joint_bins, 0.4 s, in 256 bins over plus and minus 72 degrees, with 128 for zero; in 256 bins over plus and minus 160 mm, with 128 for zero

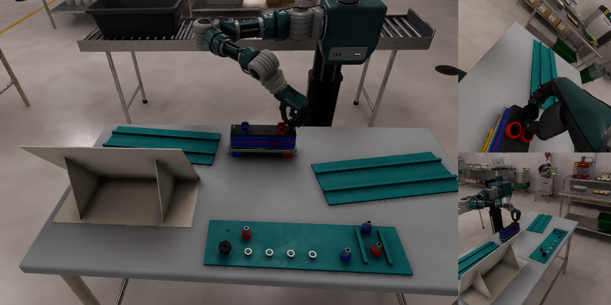R joints 88 80 -88 121 114 -62 -46, 399 -199 141, 1 -1 -100, 15 99 -1, 25, tips 15 27 124, 24 67 125, 7 66 125, -10 43 56, -22 42 51. Torso joints 701. Base. Camera 1254 -325 751, -75 -8 -66, -7 100 -4

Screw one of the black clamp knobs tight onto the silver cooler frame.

128 123 129 121 129 125 127 76 124 113 132 130 138 131 128 135 130 128 128 128 128 128 128 128 128 128 128
